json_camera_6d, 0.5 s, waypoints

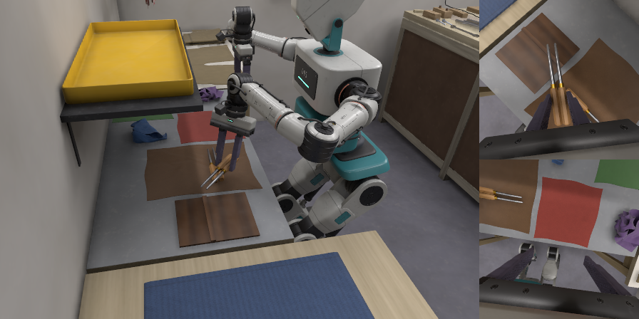R 7 -291 1463, -1 83 56, -22 -55 80, 128. L -45 15 1182, -18 90 39, -90 -31 30, 38. Base. Camera 756, 1 -83 -56
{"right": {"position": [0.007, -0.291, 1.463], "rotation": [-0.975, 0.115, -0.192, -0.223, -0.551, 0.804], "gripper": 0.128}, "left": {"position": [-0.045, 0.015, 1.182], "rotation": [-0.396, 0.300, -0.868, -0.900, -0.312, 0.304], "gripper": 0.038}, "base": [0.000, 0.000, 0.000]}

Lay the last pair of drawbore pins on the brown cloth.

{"right": {"position": [0.007, -0.291, 1.462], "rotation": [-0.975, 0.115, -0.192, -0.223, -0.550, 0.805], "gripper": 0.128}, "left": {"position": [-0.071, -0.034, 1.269], "rotation": [-0.028, 0.390, -0.920, -0.995, -0.102, -0.013], "gripper": 0.030}, "base": [0.000, 0.000, 0.000]}
